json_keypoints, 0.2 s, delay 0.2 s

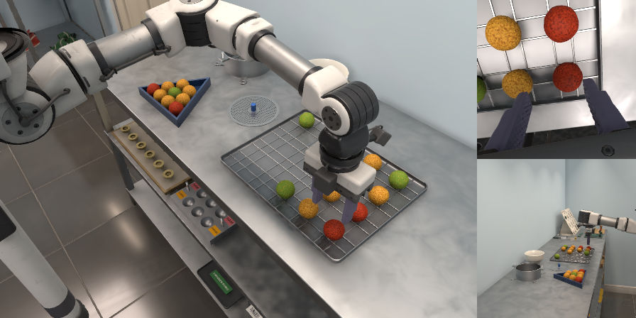R 549 -447 920, 1 1 -100, -8 -100 -1, 57. Base. Camera 116 -661 1495, 50 52 -69, 68 -73 -6
{"arm": {"points": [548.3, -447.7, 1040.2, 552.4, -408.7, 920.5, 546.2, -485.0, 919.9]}, "base": [0.0, 0.0, 0.000]}

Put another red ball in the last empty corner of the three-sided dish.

{"arm": {"points": [546.6, -461.6, 1030.1, 552.5, -423.6, 910.2, 543.7, -499.7, 910.1]}, "base": [0.1, 0.0, 0.000]}
